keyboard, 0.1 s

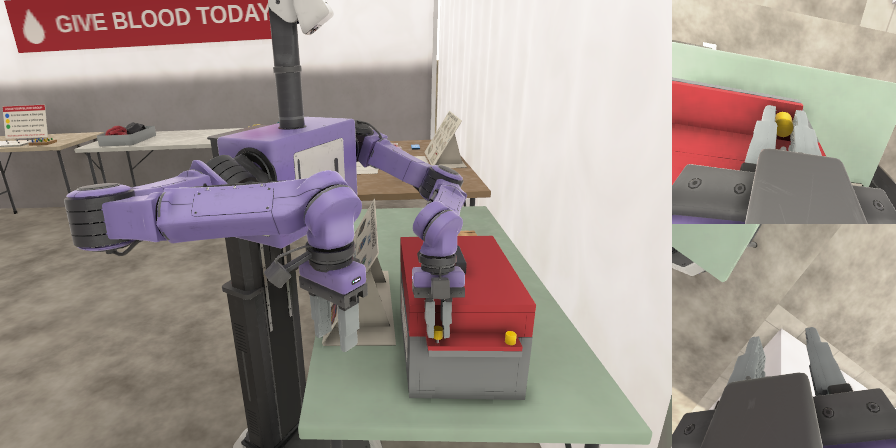R -21 407 591, 0 100 0, 71 0 -70, 45. L 175 527 763, -1 98 -21, -100 1 8, 19. Base. Camera 724, -2 36 93, 100 5 0

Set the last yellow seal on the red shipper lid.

L> f2 x19
